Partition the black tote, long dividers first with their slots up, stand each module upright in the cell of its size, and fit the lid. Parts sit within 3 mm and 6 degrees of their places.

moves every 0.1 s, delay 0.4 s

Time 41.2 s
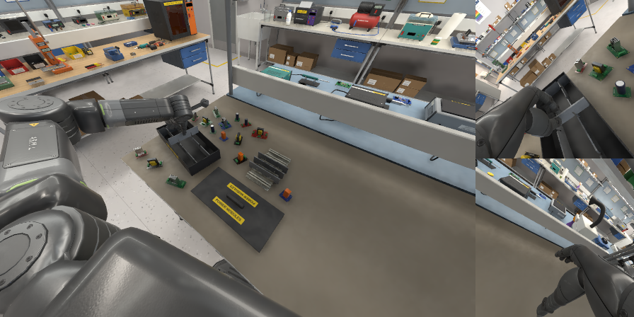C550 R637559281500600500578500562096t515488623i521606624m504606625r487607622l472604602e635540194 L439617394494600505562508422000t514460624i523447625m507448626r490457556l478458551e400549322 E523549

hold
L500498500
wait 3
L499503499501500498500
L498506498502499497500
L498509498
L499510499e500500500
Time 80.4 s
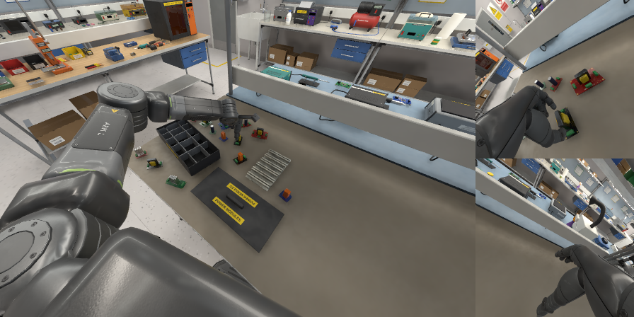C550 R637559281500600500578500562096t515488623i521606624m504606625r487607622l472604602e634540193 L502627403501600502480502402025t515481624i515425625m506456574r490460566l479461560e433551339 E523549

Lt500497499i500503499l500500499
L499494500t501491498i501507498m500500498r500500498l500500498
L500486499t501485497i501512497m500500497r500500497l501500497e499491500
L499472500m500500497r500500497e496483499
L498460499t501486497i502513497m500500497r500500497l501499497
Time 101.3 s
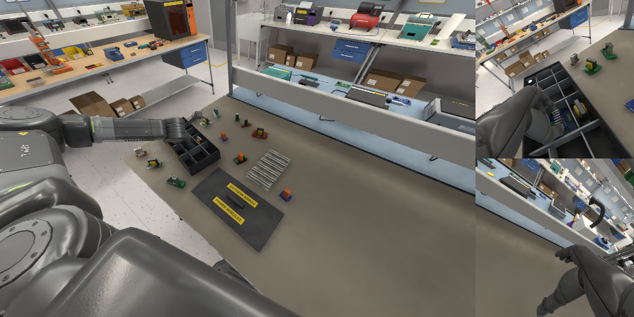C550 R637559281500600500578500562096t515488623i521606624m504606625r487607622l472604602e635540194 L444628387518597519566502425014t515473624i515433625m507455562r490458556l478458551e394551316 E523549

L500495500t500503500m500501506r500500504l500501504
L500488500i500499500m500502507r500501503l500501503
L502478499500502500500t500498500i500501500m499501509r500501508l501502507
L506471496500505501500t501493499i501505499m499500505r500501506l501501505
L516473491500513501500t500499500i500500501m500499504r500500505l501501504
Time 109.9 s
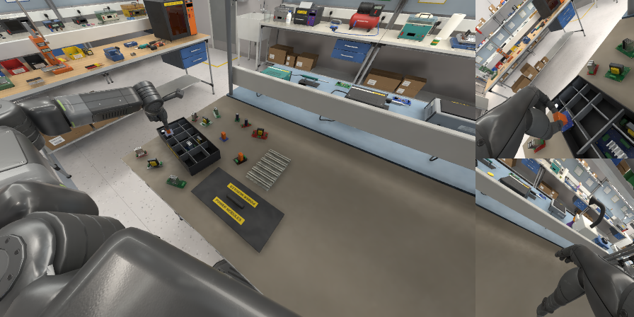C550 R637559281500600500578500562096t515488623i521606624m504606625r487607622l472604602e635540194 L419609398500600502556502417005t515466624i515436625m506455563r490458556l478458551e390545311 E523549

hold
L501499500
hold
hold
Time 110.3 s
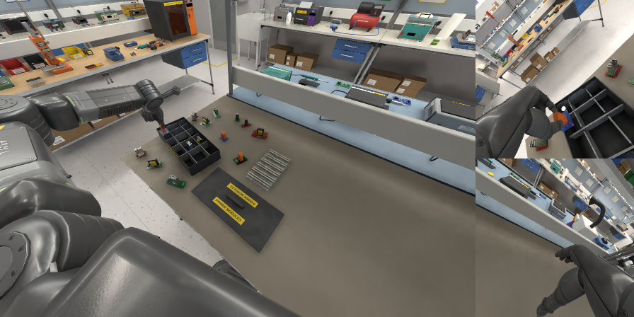C550 R637559281500600500578500562096t515488623i521606624m504606625r487607622l472604602e635540194 L414612401499600501566502425005t515466624i515436625m506455563r490458556l478458551e393545314 E523549

L501499500
L502499500
hold
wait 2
L503503499502500499500t502488496i502513496r500499500
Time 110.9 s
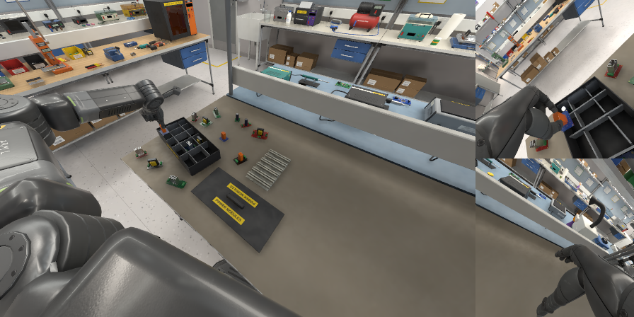C550 R637559281500600500578500562096t515488623i521606624m504606625r487607622l472604602e635540194 L414612401499600501566502425005t515466624i515436625m506455563r490458556l478458551e393545314 E523549

L505507498503500497500t501490497i501510497
L503510497t501492498i501509498
L501510498t500493498i501507498
L499512499m500501501r500500501l500500501
L499513499t500494498i501506498m500501502r500501501e501500502
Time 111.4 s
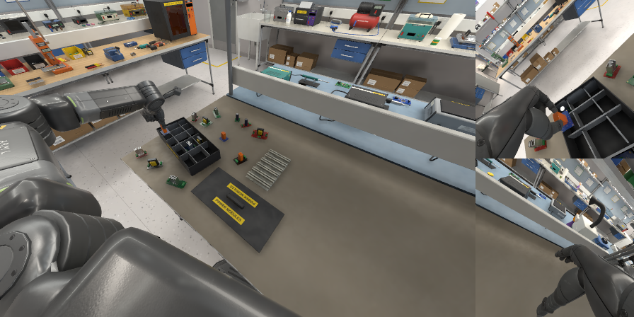C550 R637559281500600500578500562096t515488623i521606624m504606625r487607622l472604602e635540194 L415612401499600503566502425005t516466624i515436625m506455563r490457556l478458551e393545315 E523549

L499515499m500501502r500501502l501501502e502500503
L500516500i501505499m500500502l501501502e504501504
L500516501t501495499m500500502r500501502
L500512501t500496499i500504499r500500501
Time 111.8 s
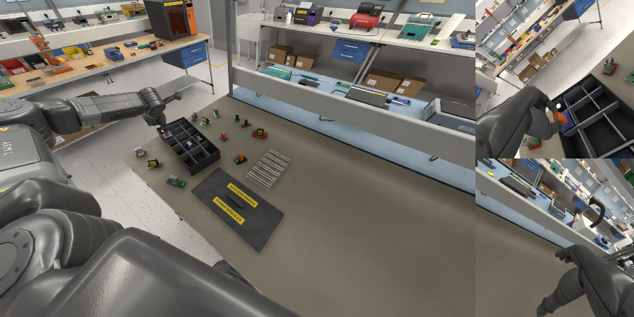C550 R637559281500600500578500562096t515488623i521606624m504606625r487607622l472604602e635540194 L415617401501600504566502425006t515467624i515436625m506455563r490457557l478458551e393546314 E523549

L499509500t500499500i500502500m500500499r500500499
L500506500t500501500i500500499l500500499
Lt500501500i500499500
L500501500t500502500i500498500
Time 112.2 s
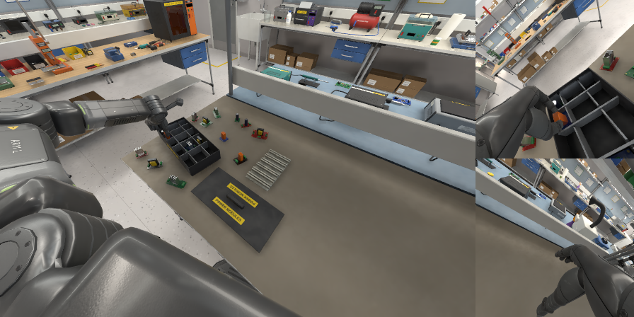C550 R637559281500600500578500562096t515488623i521606624m504606625r487607622l472604602e635540194 L415624401501600504566502425006t515467624i515435625m507456566r490458559l479459553e394547316 E523549

hold
hold
Li500501500
L501495500
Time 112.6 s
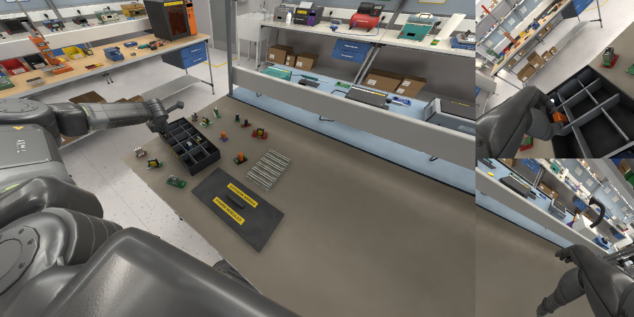C550 R637559281500600500578500562096t515488623i521606624m504606625r487607622l472604602e635540194 L415626401501600504566502425008t515468625i515434625m507456564r490458558l478459552e395548316 E523549

L501488500
L501477500t500503500m500500502r500500502l500500502
L500467500l501502503
L500463500m500501507r500501506l501501505
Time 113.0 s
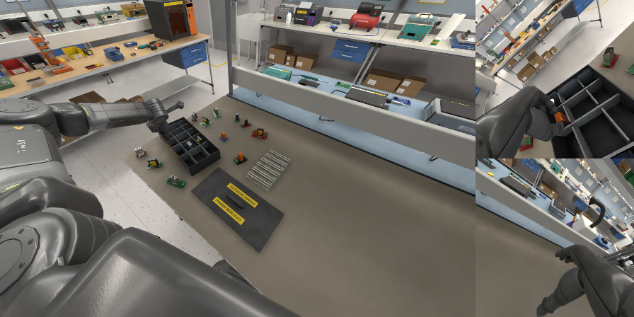C550 R637559281500600500578500562096t515488623i521606624m504606625r487607622l472604602e635540194 L415626401501600504566502425009t515469625i515434625m507456564r490458558l478459552e395548316 E523549

L500469499m500500505
L501480499m500499504r500501505l500500503
L500490500m500500502r500500502
Lm500500502r500500502l500500502
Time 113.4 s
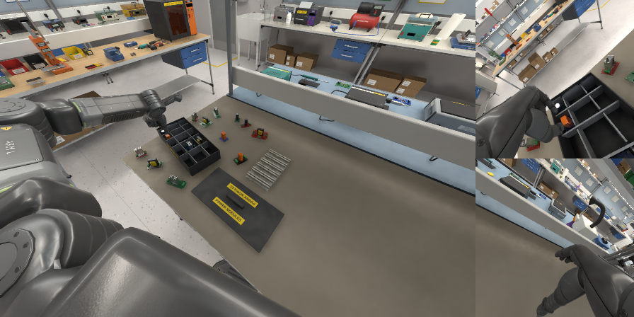C550 R637559281500600500578500562096t515488623i521606624m504606625r487607622l472604602e635540194 L415617401501600504566502425012t515472625i515434625m507456566r490458560l479461555e393546315 E523549

L500499500m499500502l500500501
Lm499500502
Lm500500502
B500505497
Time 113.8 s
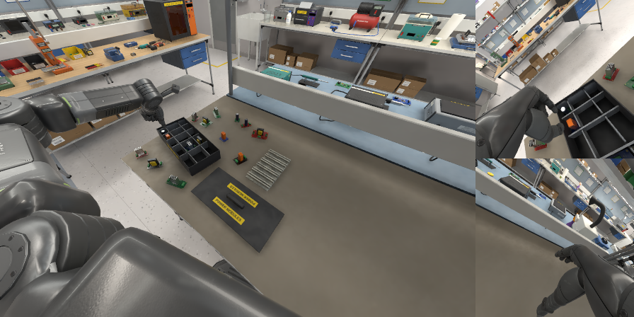C550 R637559281500600500578500562096t515488623i521606624m504606625r487607622l472604602e635540194 L415610401501600504566502425012t515472625i515434625m507456572r490459565l479461558e391545313 E523549

B500515493
B501526487
B502535482
B502544478
B502551475
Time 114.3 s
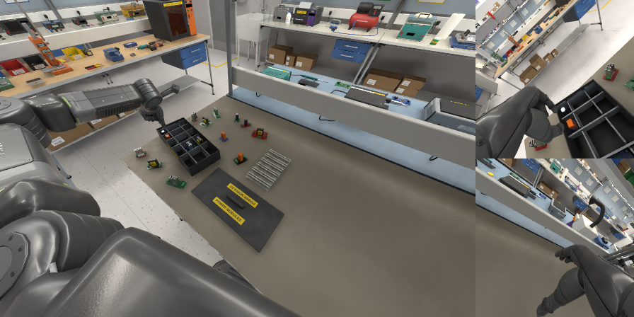C550 R637559281500600501578500562096t515488623i521606624m504606625r487607622l472604602e635540194 L415609401501600504566502425012t515472625i515434625m506457574r490459566l478461559e391545313 E523549

B503556472
B504559469
B504562468
B503561469
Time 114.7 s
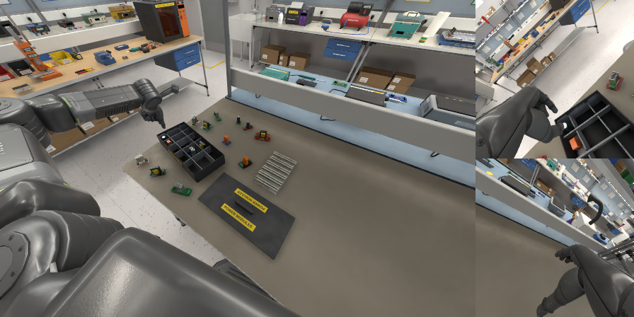C550 R636559281500600500578500562096t515488623i521606624m504606625r487607622l472604602e637540194 L414610401501600504566502425012t515472625i515434625m507457574r490459566l478461559e393545311 E523549

B503559471
B503556472
B502548475
B502542478
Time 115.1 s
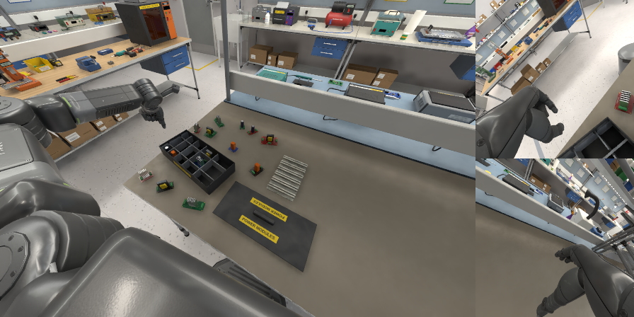C550 R637559281500600500578500562096t515488623i521606624m504606625r487607622l472604602e638540194 L415610401501600504566502425012t515472625i515434625m507457574r490459566l478461559e394545311 E523549

B501533483
B501523488
B500513493
hold
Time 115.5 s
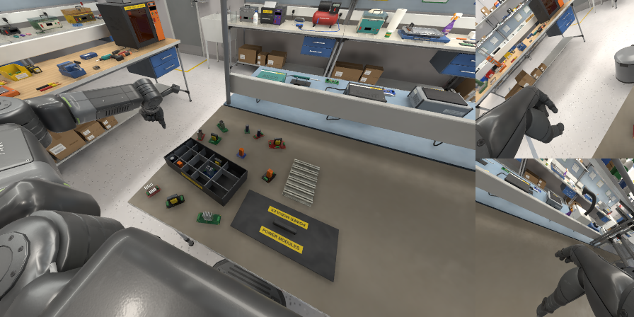C550 R637559281500600500578500562096t515488623i521606624m504606625r487607622l472604602e638540193 L416610401502600504566502425012t515472625i515434625m507457574r490459566l478461559e394545311 E523549

hold
hold
hold
hold
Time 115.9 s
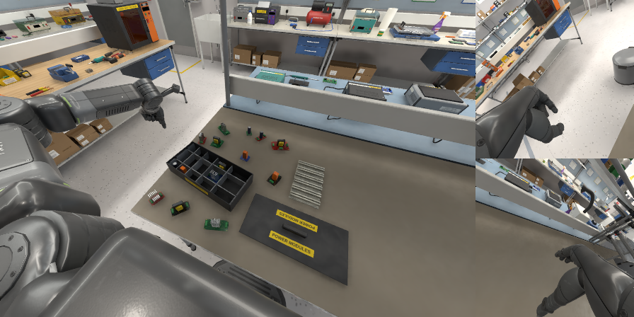C550 R638559281500600500578500562096t515488623i521606624m504606625r487607622l472604602e636540193 L416610401501600504566502425012t515472625i515434625m507457574r490459566l478461559e393545312 E523549

R500499500 L510502501500506500500t500503500i500497500
R503500498 L523504502500514501500t500507500i500493500
L541506503500524501500
L552509504499531501500
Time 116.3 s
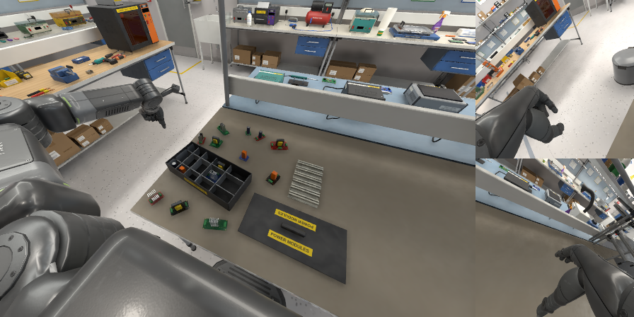C550 R637559281500600500578500562096t515488623i521606624m504606625r487607622l472604602e634540194 L415609401501600504566502425012t515472625i515434625m507457574r490459566l478461559e391545313 E523549

L559510505499535501500
L560511505500537501500e514499515
L557513505500535501500e516497516
L549515504500530501500
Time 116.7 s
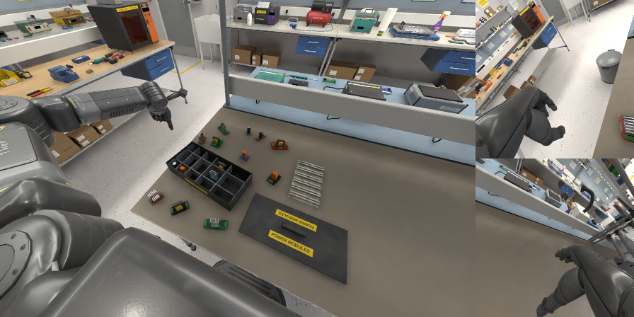C550 R638559280500600500578500562096t515488623i521606624m504606625r487607622l472604602e635541193 L426612402501600503547502412021t515478625i515428625m506456574r490459566l478461559e393545314 E523549

L532516502500520500500
L515515501500510500500
L504510500
hold
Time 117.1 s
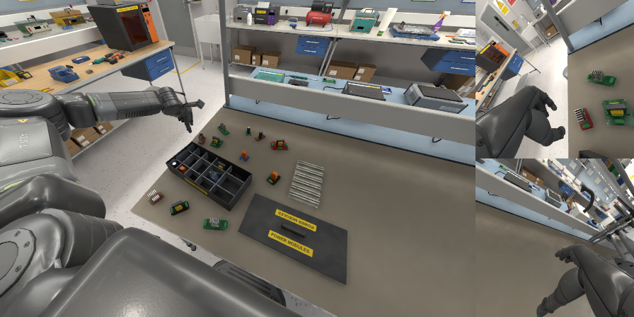C550 R638559280500600500578500562096t515488623i521606624m504606625r487607622l472604602e635541193 L449617404500600502501502400022t515479624i515427625m506456574r490459566l478461559e398545320 E523549

hold
hold
hold
hold
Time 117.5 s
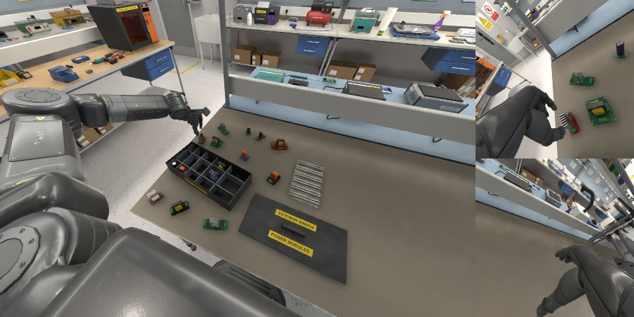C550 R638559280500600500578500562096t515488623i521606624m504606625r487607622l472604602e635541193 L455622404500600502487502401022t515479625i515427625m506456574r490459566l478461559e402546324 E523549

R501500500
hold
R501500499
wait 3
L499505499
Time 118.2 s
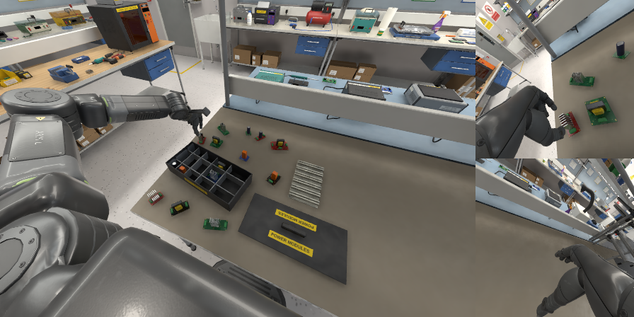C550 R638559280500600500578500562096t515488623i521606624m504606625r487607622l472604602e635541193 L455622404500600502487502401022t515479625i515427625m506456574r490459566l478461559e402546324 E523549

L499510499500500499500
L500513499
L500512499t500496500i500503500
L500509499t500494500i500505500
L500506500t500494500
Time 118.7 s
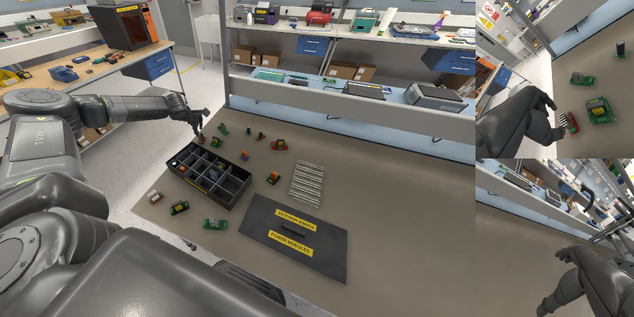C550 R638559280500600500578500562096t515488623i521606624m504606625r487607622l472604602e635541193 L455623404500600502487502401022t515479625i515427625m506456574r490459566l478461559e402547324 E523549

L500503500t500495500i500505500
Lt500495500i500505500
Lt500499500i500501500
Lt501494498i501506498m500500499r500500499
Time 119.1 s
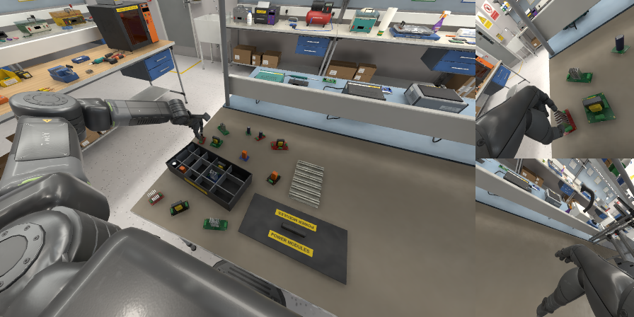C550 R638559280500600500578500562096t515488623i521606624m504606625r487607622l472604602e635541193 L455628404501600502487502401016t515475625i515431625m507456574r490459566l478461559e403548324 E523549

Lt501488496i501512496m500500497r500500497l501500497
Lt501486496i501514496
Lm500500497r500500497
L499499499t501486496m500500497r500500497l500500498
Lm500500497l500500498
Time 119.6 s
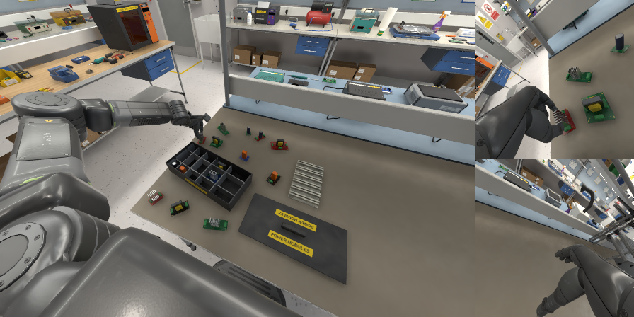C550 R638559280500600500578500562096t515488623i521606624m504606625r487607622l472604602e635541193 L455628404501600502487502401012t515472624i516433625m507456574r490459566l479461559e403549325 E523549

Lm500500497r499500497l500499498
L500499500
Lm500500497r500499497l500499498
hold
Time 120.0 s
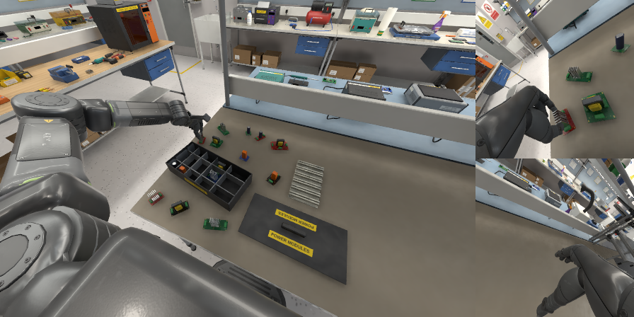C550 R638559280500600500578500562096t515488623i521606624m504606625r487607622l472604602e635541193 L455628404501600502487502401011t515471624i515434625m507456570r491459562l479461556e403549324 E523549

L500494500m500500497r500499498l500499498
L499486499
L498473499
L499461498500502500500i502514496m500499498r500499499l500499499e491486493
L502458495500508500500
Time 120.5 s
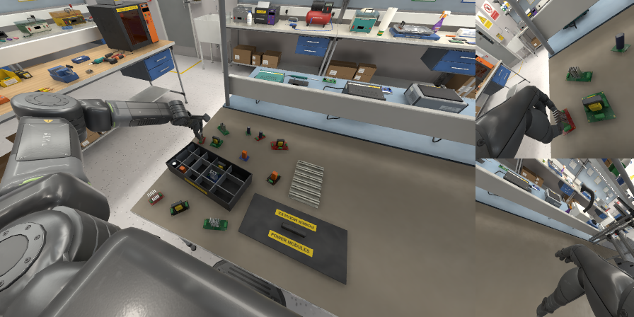C550 R638559280500600500578500562096t515488623i521606624m504606625r487607622l472604602e635541193 L455628404501600502487502401011t515471624i515434625m507456566r490459558l478459553e403549324 E523549

L505467489500516500500
L507480484500525500500
R500499500 L508490480500532500500
L509496478499535500500
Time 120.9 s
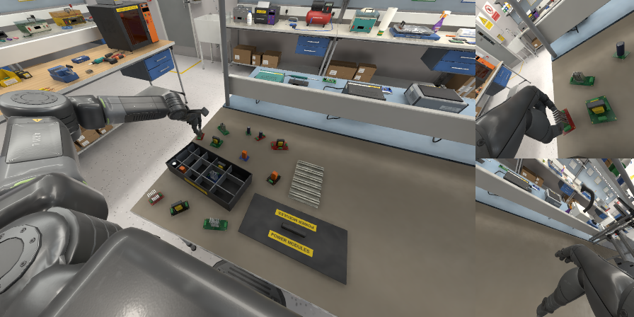C550 R638560280500600500578500562096t515488623i521606624m504606625r487607622l472604602e635541193 L454619404501600502487502401011t515471624i515434625m507456563r490458557l478458551e401546322 E523549

L510499477499537500500
L510500477500537499500
L510500477500537499500
L510500477500537499500
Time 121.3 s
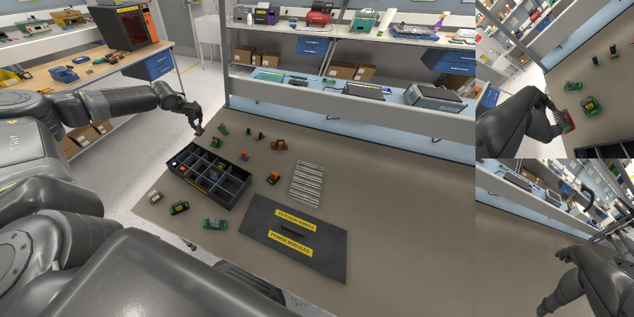C550 R638560280500600500578500562096t515488623i521606624m504606625r487607622l472604602e635541193 L457610398501600502458502409012t515471624i515434625m507455562r490458556l478458551e396544318 E523549

L511499477499538500500e506502507
L510500477499537500500t500487496e509501509
L511499477500537500500e511502511
L511500477500537500500e513502513
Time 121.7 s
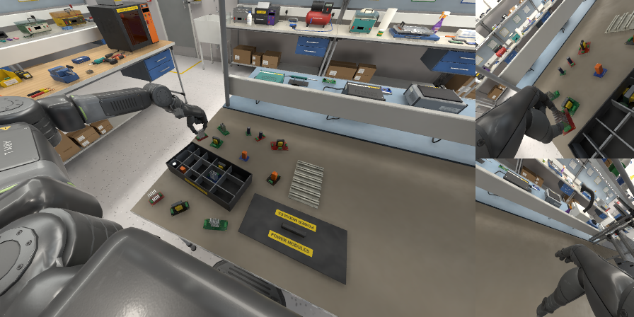C550 R638560280500600500578500562096t515488623i521606624m504606625r487607622l472604602e635541193 L461610389502600501420502441012t515471624i515434625m507455562r490458556l478458551e394547316 E523549

L510499477500537500500e515501514
L510500477499537500500
L510499477499537500500
L509503481499531500500
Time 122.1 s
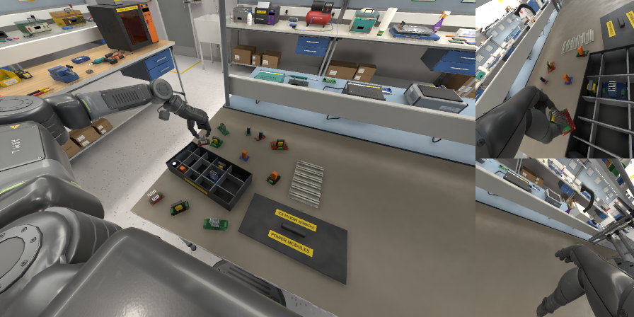C550 R638559280500600500578500562096t515488623i521606624m504606625r487607622l472604602e635541193 L465610380502600500401502487012t514471624i515434625m507455562r490458556l478458551e396547318 E523549

L506506486500522500500
L503507492500512500500
hold
hold
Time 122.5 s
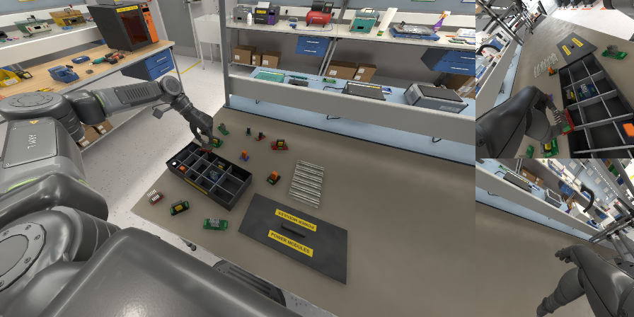C550 R638559280500600500578500562096t515488623i521606624m504606625r487607622l472604602e635541193 L469610371502600499407502537012t514471624i515434625m507455562r490458556l478458551e402548324 E523549

hold
hold
L498503498501500499500t501490498i502511497r499499499
L497506496502499497500t501492498i502509498
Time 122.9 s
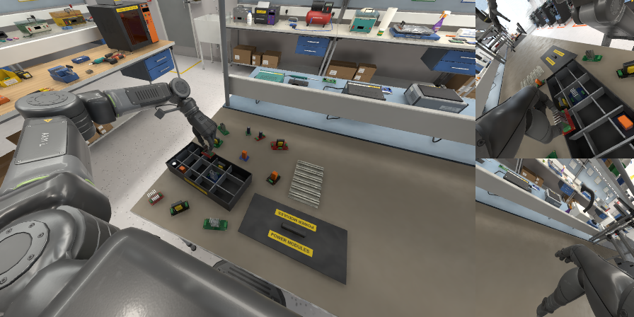C550 R638560280500600500578500562096t515488623i521606624m504606625r487607622l472604602e634541193 L471612367501600498417502556012t514471624i515434625m507455562r490458556l478458551e405549326 E523549

L497509497t500493499i501508499
L499510499t500494499i501506499m500500501l501501500
L500512501m500500502r500501501l501501501
L501514501t501495499i501505499r500501502e503501502
L501516501501500500500m500500502l501501502
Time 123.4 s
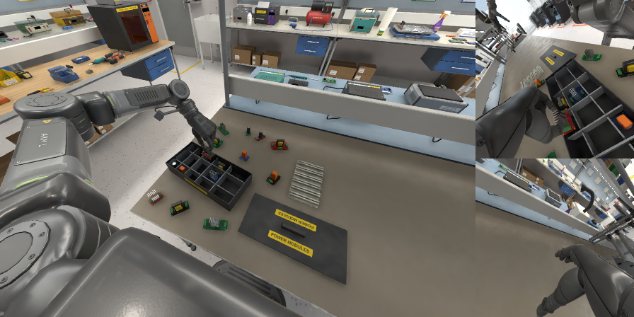C550 R638560280500600500578500562096t515488623i521606624m504606625r487607622l472604602e634541193 L470613366503600499417503556012t514472624i515434625m507455562r490457556l478458551e404550325 E523549

L500516500i500504499m500501502r500500502
L500516499
L500513499t500497499i500503499l500500501
L500510499t500499500i500501500m500499500l500500499
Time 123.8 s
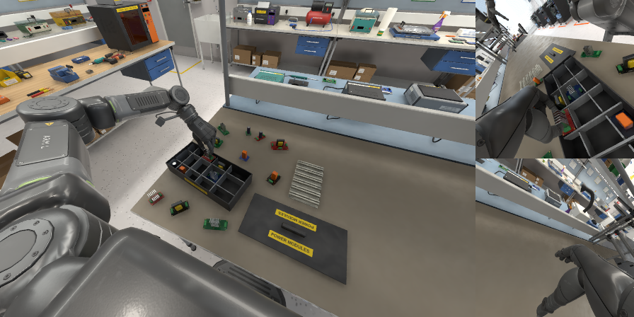C550 R638559280500600500578500562096t515488623i521606624m504606625r487607622l472604602e635541193 L470618366504600500417503555013t514472624i515434626m507455564r490458557l478459552e404551325 E523549

L500507500t500501500i501500500m500499499r500500499l500500499
Lt500501500i500499500
Lt500502500i500498500
Lt500503500i500497500
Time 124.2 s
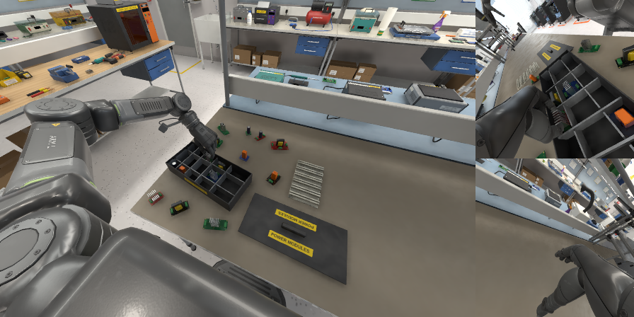C550 R638559280500600500578500562096t515488623i521606624m504606625r487607622l472604602e635541193 L470625366504600501417503555013t514472624i515433625m507456566r490458559l479459553e405553326 E523549

Li500498500
Lt500503500
L499496500
L499489500
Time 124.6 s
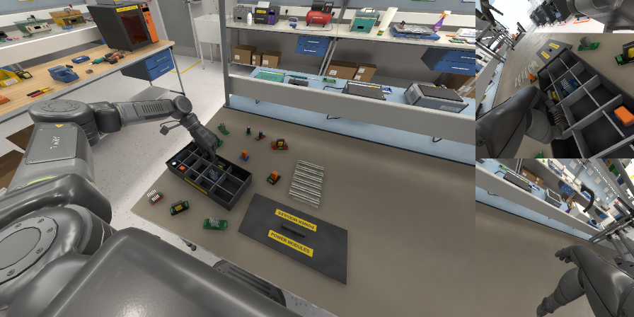C550 R638559280500600500578500562096t515488623i521606624m504606625r487607622l472604602e635541193 L470627366504600501417503555016t514474624i515431626m507455565r490458558l478459552e406554326 E523549

L502481500t500501500i500501500
L507474501t501499500m500501504r500501503l500500502
L523476505499499501500i500501500m500501506r500502503l500501503
L544486509499498501500m499500506r500503504e529494519
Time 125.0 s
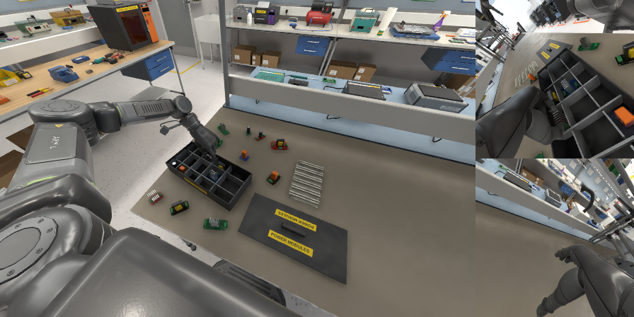C550 R638559280500600500578500562096t515488623i521606624m504606625r487607622l472604602e634541193 L470626366504600501417503555018t514476624i515429626m507455565r490458558l478459552e405554326 E523549

L562496513499497501500m499500505r500502503e543497525
L568500514499496501500m500500502r500500502l501500502e551500526
L564502513499496501500m500500502r500500502e550502521
L554504510500497501500
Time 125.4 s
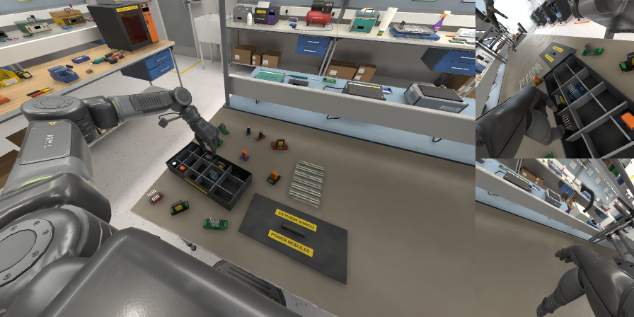C550 R638559280500600500578500562096t515488623i521606624m504606625r487607622l472604602e635541193 L474618367504600501416503555018t515476624i515430626m507456569r490459560l478460554e406551327 E523549

L538508507500498500500r500500502l500500502
L520512503m500500501r500499501
L506511501r500499501l500500502
Lr500499501
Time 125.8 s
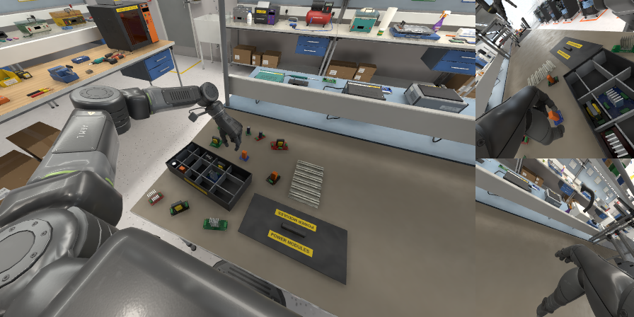C550 R638560280500600500578500562096t515488623i521606624m504606625r487607622l472604602e634541193 L498617372502600499414502551017t515476624i515430626m506456573r490461564l479460557e425551336 E523549

hold
L499499500
hold
hold
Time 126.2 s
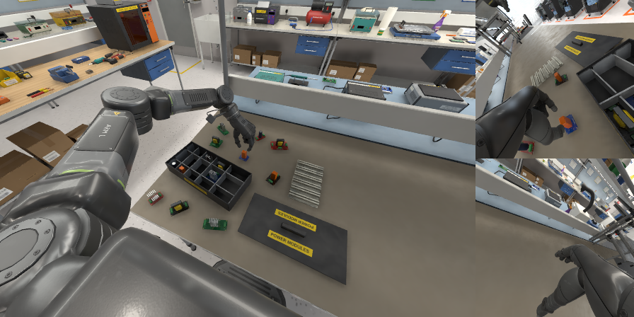C550 R638559280500600500578500562096t515488623i521606624m504606625r487607622l472604602e634541193 L509621374501600498413502549017t515476624i515430626m506456574r490460565l478460559e435554339 E523549

L499504500
L499510500
L499513500
L499512499t500498500i499504500
L499509500t500495500i499506500
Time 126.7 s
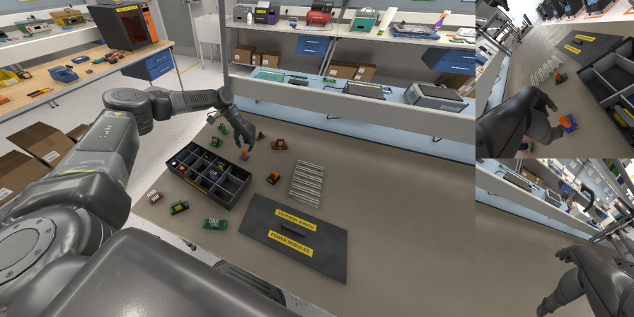C550 R638559280500600500578500562096t515488623i521606624m504606625r487607622l472604602e634541193 L509622374502600499413502549017t515476624i515430626m506456574r490460566l478460559e435554340 E523549

L499506500i500506500
L499503500t500496500i501507500
Lt500496500i501507500
Lt500496500i501507500
